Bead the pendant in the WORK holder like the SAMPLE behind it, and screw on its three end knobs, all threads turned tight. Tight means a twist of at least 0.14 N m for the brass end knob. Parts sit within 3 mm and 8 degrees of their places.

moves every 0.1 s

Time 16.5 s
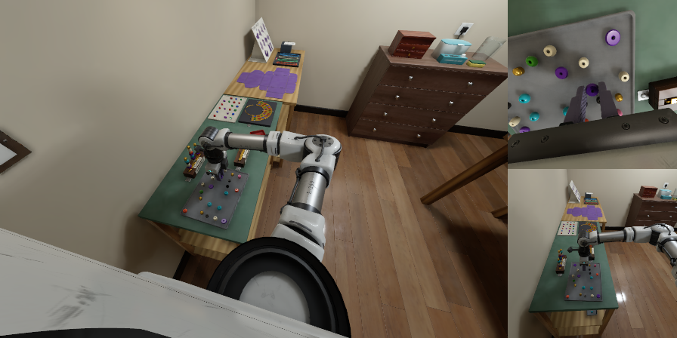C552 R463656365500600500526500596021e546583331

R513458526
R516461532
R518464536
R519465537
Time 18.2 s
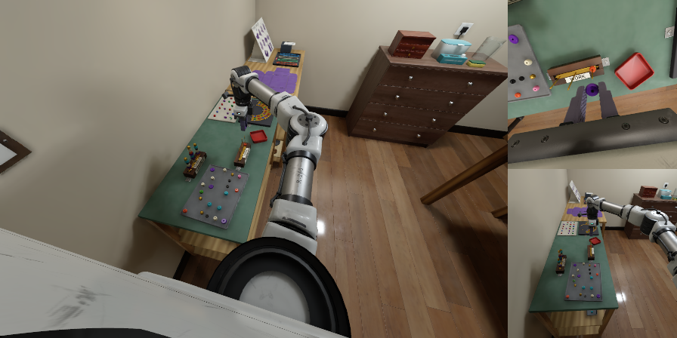C552 R490629416500600500526500596021e533570337

hold
hold
R500508500
R500516500
R500522500
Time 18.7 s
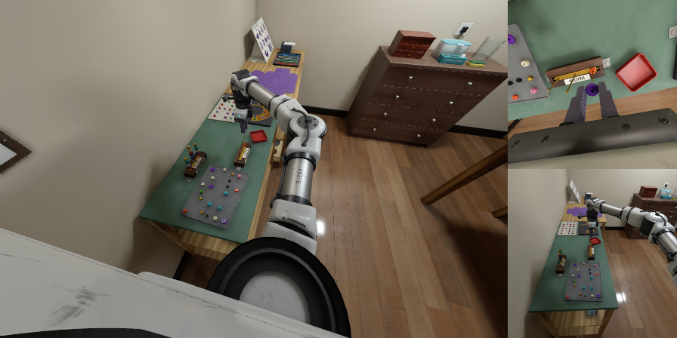C552 R490633416500600500526500596021e533572337

R500521501
R500517501
R500513500
R500511500
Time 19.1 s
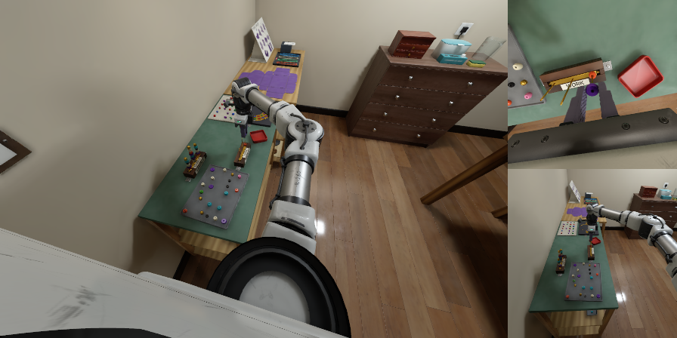C552 R490640416500600500526500596021e533575337

R501514500
R500522500
R500529500
R500528500
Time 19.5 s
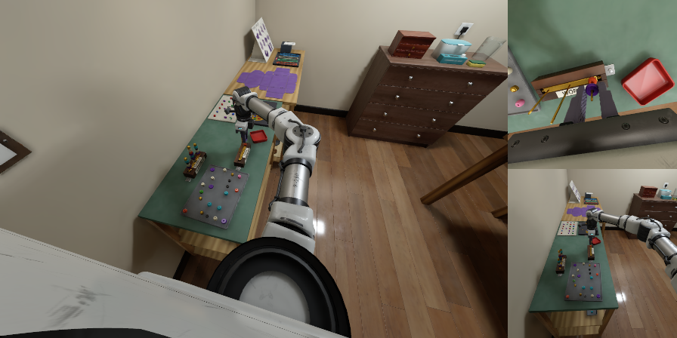C552 R490649416500600500526500596021e532580337

R500522500500500500510
R500512500500500500507
hold
hold
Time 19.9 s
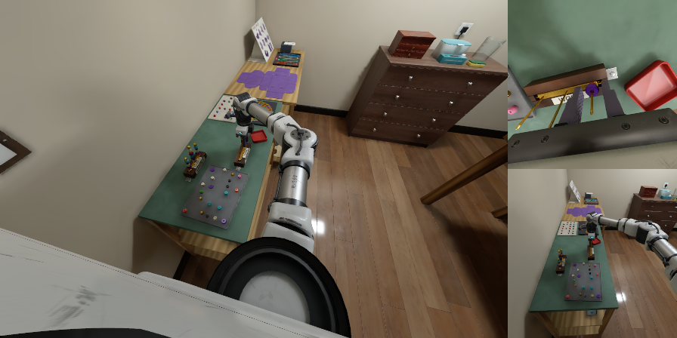C552 R490654416500600499526500596030e531583337

hold
hold
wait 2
R500490500
R500477500
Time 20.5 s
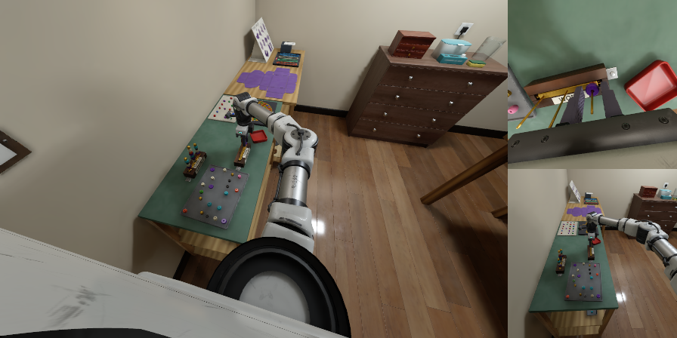C552 R490653416500600499526501596028e531582337

R500462500
R500453499
R496454493
R491462485
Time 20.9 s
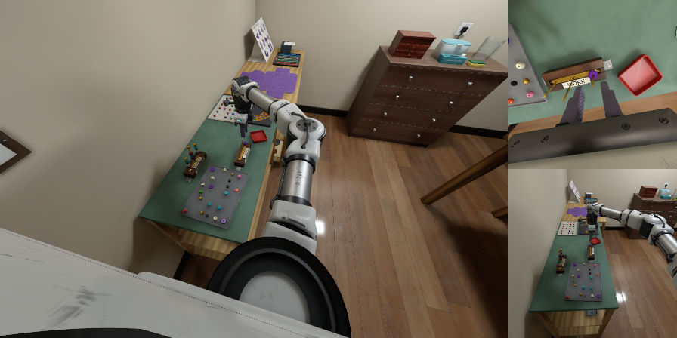C552 R489635415500600500526500596028e534573337

R483478474
R477491464500500500496e518498493
R473500456e518502493
R473502455e514500494
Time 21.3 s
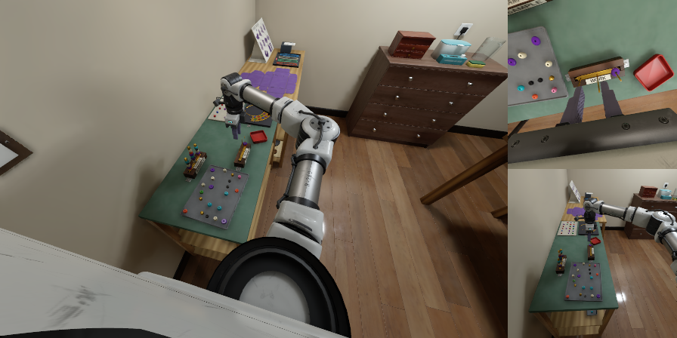C552 R481631399500600500526500596028e540572332

R476506459
R479513465
R482528472
R485542477
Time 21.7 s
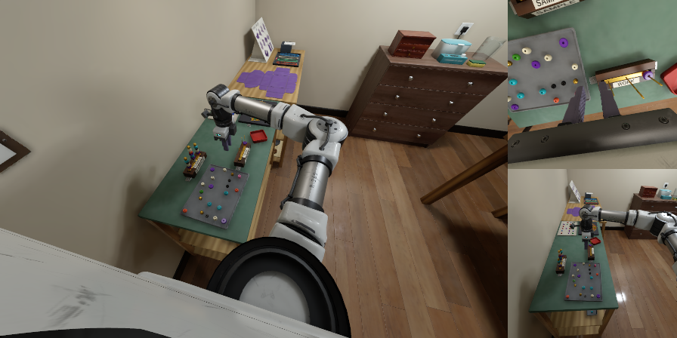C552 R472635387500600500526500596024e543572333

R487549481
R489548483
R491538486
R494527490
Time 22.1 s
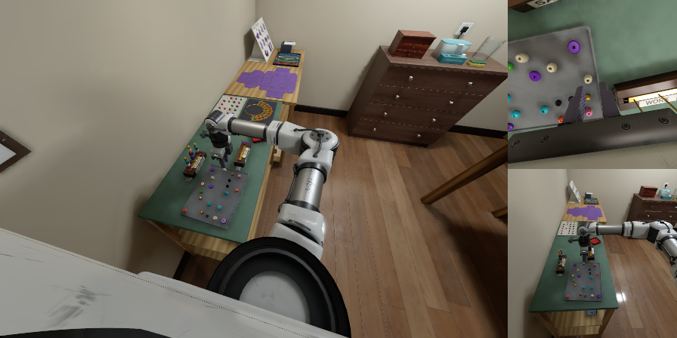C552 R467654379500600500526500596024e543581333

R497514495
hold
hold
hold
R501505501
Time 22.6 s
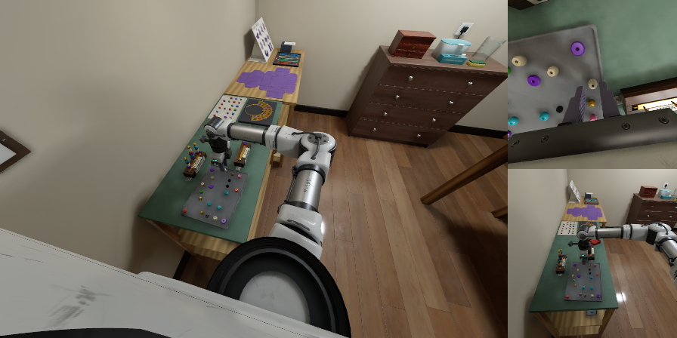C552 R466657378500600500526500597024e542583333

R500511501
R500514501
R500512501
R500508500
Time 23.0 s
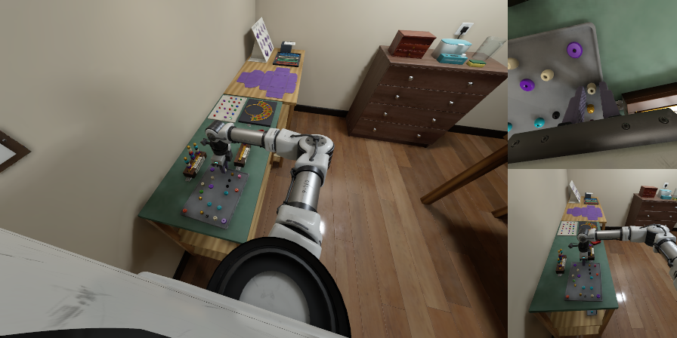C552 R466662378500600500526500596024e542585333

hold
hold
R500500500500500500487
hold
hold
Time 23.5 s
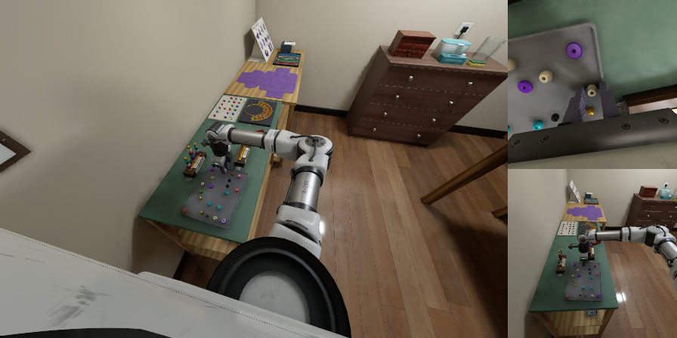C552 R466663378500600500526500596024e542586333

hold
hold
hold
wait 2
R500489500
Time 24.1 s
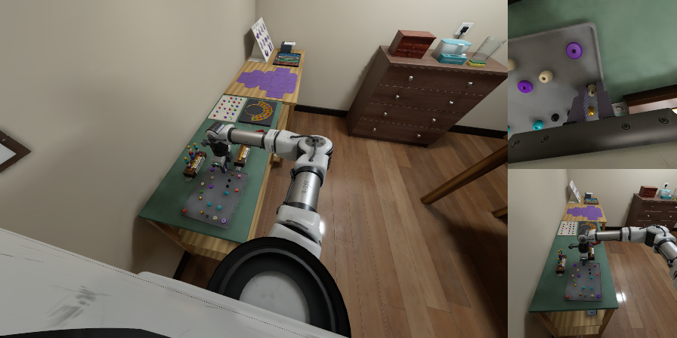C552 R466663378500600500526500596015e542586333

R500476501
R503462505
R507453511
R511450517
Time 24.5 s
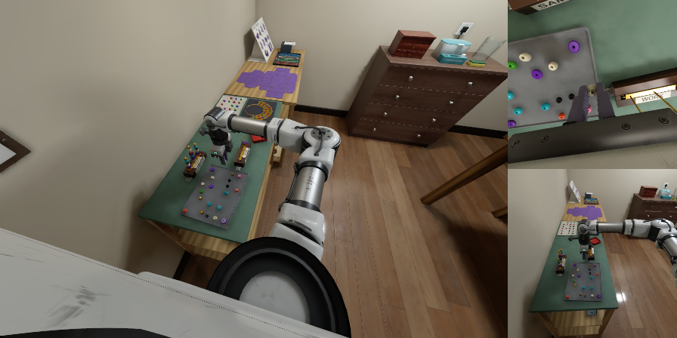C552 R468646381500600500526500596015e543578333

R514451522
R517456527
R520462532
R523477538
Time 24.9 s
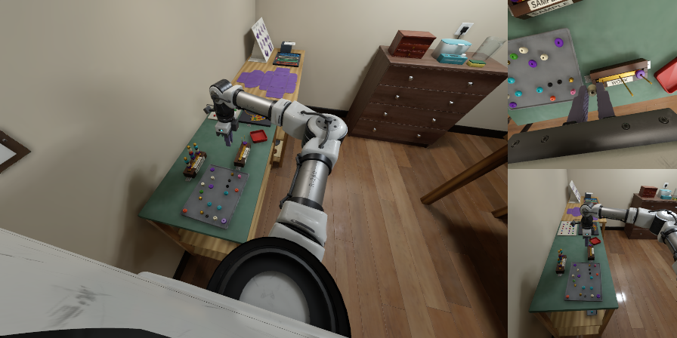C552 R476629393500600500526501596015e543569333

R526491543
R528498545
R527500544
R522500536
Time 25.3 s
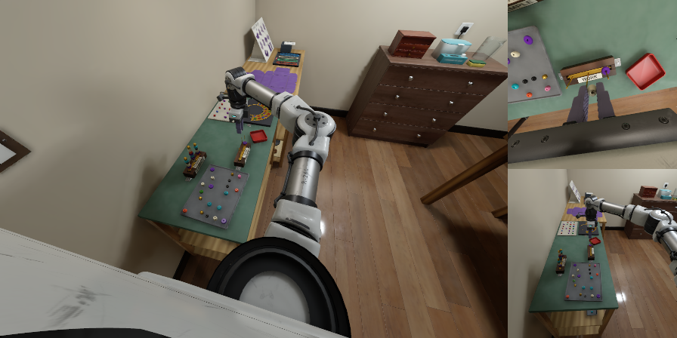C552 R487628411500600499526501596015e537569335

R516501525
R508501513
R503501505
hold
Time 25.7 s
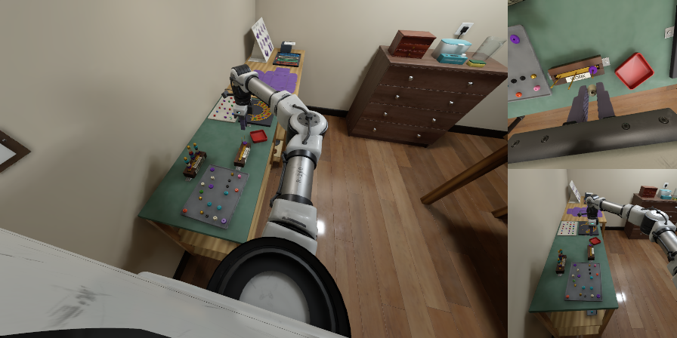C552 R490628416500600500526500596015e533569337

hold
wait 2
R500509500
R500518501
R500523501
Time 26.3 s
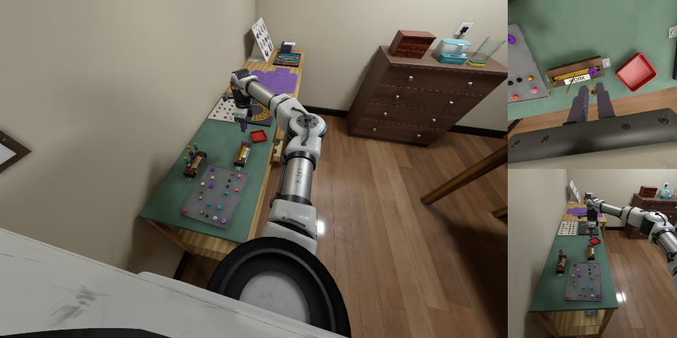C552 R490633416500600500526500596015e533571337

R500522501
R500517500
R500514499
R500517500
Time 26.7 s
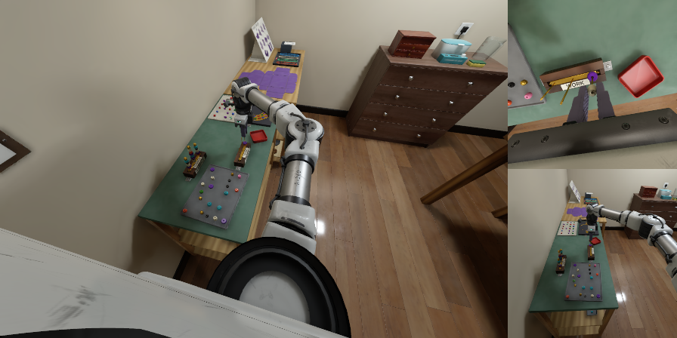C552 R490640416500600500526500596015e532575337

R501523500
R500526500
R500524500500500500510
R500515500500500500507
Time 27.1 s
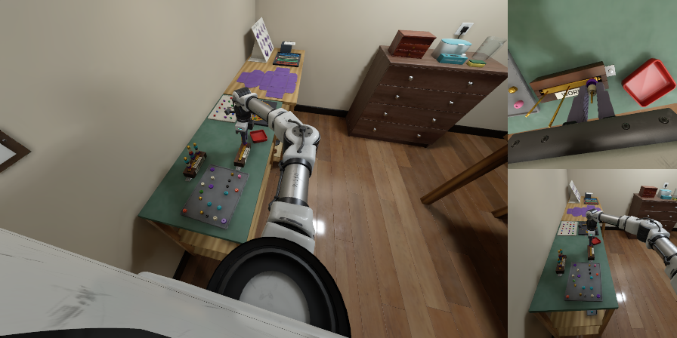C552 R490650416500600499526500596015e532580337

hold
R500500501
hold
R500500500
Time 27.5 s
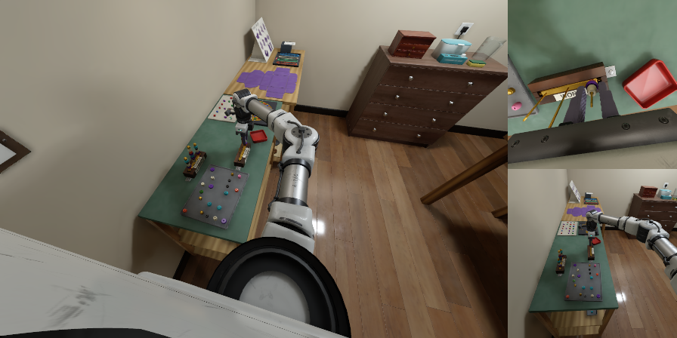C552 R490650416500600500526500596022e531581337

hold
hold
hold
R500489500
R500476500
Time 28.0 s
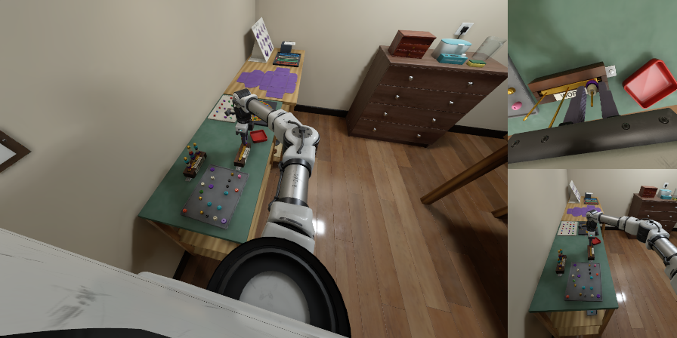C552 R490649416500600500526500596022e532580337

R500461499
R498455495
R495460486
R492473475e520490492
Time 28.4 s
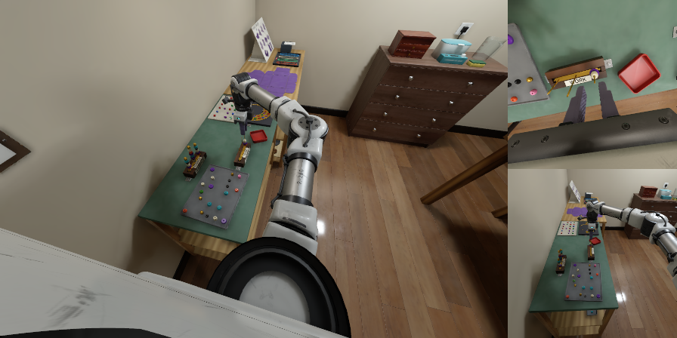C552 R489633413500600500526500596022e535571336

R489487462e527496489
R485496453
R483500448
R483503449
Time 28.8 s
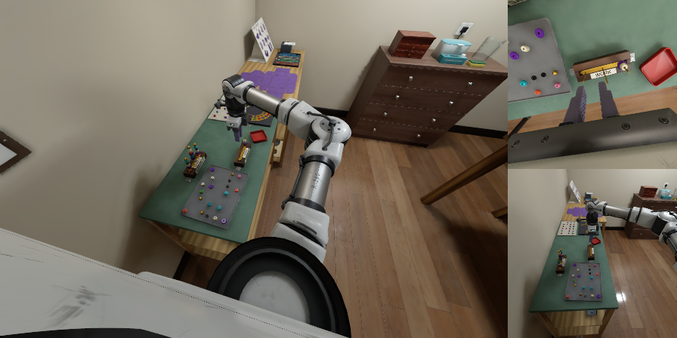C552 R483629396500600500526500596022e546570331

R485512453
R487524457
R488536462
R489543466
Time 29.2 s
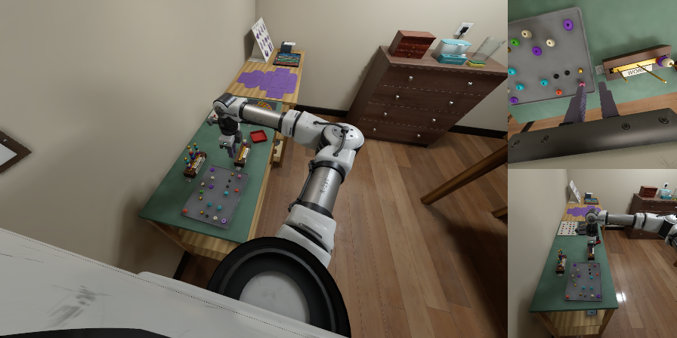C552 R478638378500600500526500596022e552573328

R490545468
R491543470
R492535476
R494524483
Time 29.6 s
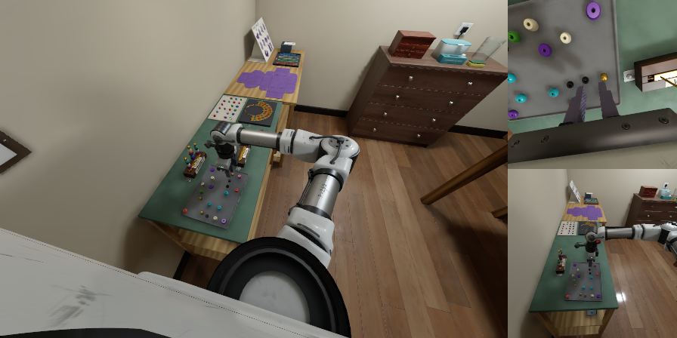C552 R474655366500600500526500596022e553581327

R497512492
R499504497
hold
R500500500
R500501500
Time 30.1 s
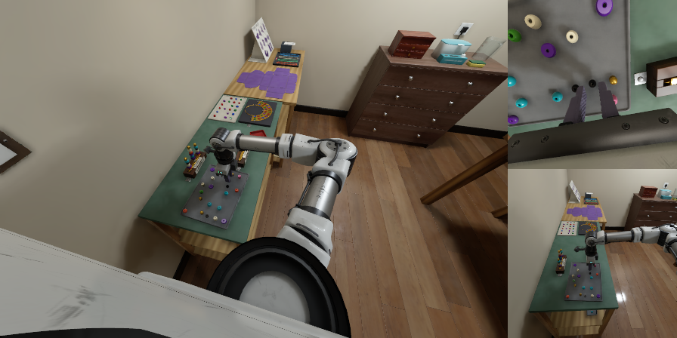C552 R473658364500600500526500596022e553583327

R500506500
R500511500
R500513501
R499512501
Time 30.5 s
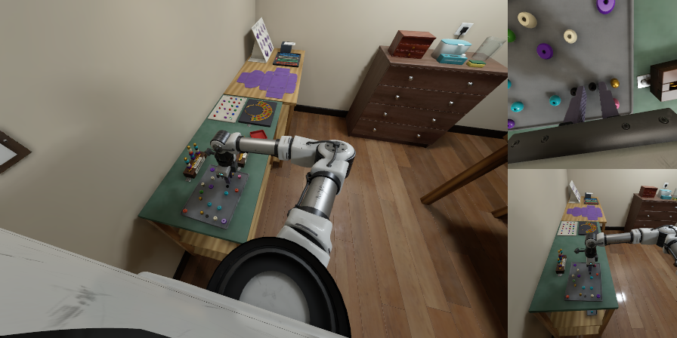C552 R473662364500600500526500596022e553585327

R500508500
R500503500
hold
R500500500500500500488
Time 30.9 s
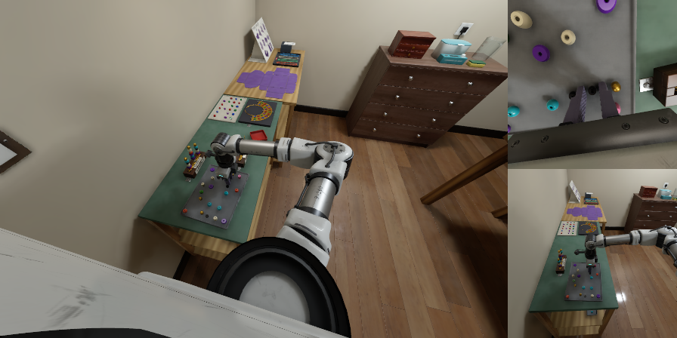C552 R473664364500600500526500596022e552586327

hold
hold
hold
hold
hold
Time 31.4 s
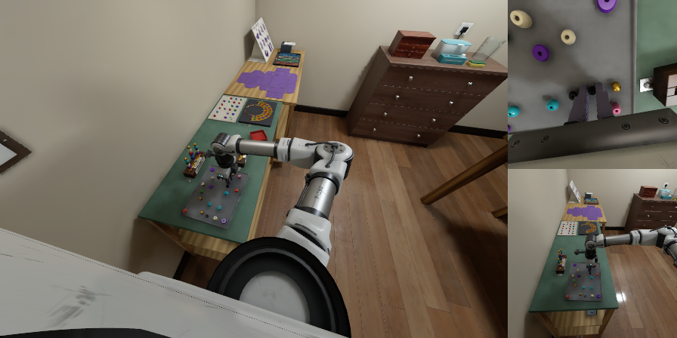C552 R473664364500600500526500596013e552586327

R500490500500500500497
R500479501500500500497
R502466507500500500497
R505459515500500500497e502483500
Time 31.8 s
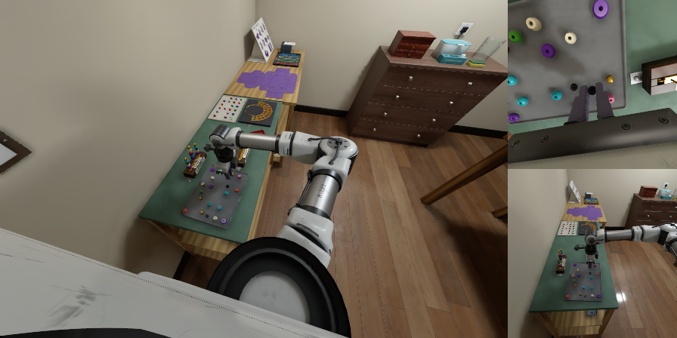C552 R473654366500600500526500596013e553582327

R508457524
R510460531500500500497
R510462534500500500497
R511464537500500500497
